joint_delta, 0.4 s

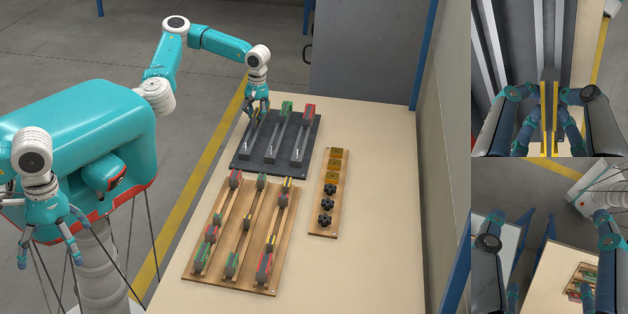R joints 115 81 -76 109 123 -104 -34, 375 -294 1145, 0 -1 -100, 0 100 -1, 126, tips 0 -73 123, 72 0 123, 0 72 123, -72 0 123. L joints 90 145 -102 116 -78 81 -123, 153 627 945, -1 0 -100, -33 -94 0, 22, tips 0 17 121, 18 0 122, 0 -18 122, -18 0 122. Torso joints 386. Base. Camera 1140 -657 1871, -53 63 -56, 77 64 0

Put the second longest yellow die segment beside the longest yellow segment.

R501501500500501499500500 L513500498498496510503485t500478486i465499473m501536472r534499474 B500500500
